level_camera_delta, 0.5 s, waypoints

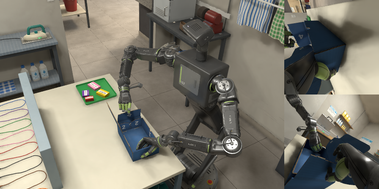R -82 1041 1196, 6 84 -53, 9 -54 -84, 27, tips 16 18 106, 16 76 107, 6 43 74, -10 40 66, -21 39 60. L -8 1152 987, -68 60 -41, 40 -17 -90, 5, tips 15 -33 124, 21 -54 125, 4 -52 124, -12 -50 122, -27 -52 109. Base. Camera 1180, 0 60 80, 100 0 0

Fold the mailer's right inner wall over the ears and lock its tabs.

R458505595505494501512t500491512i499514517m500500500r500500499l500500500 L500508499498499502495t501487495i499506498m500502499r500501499l500500500 B500500500
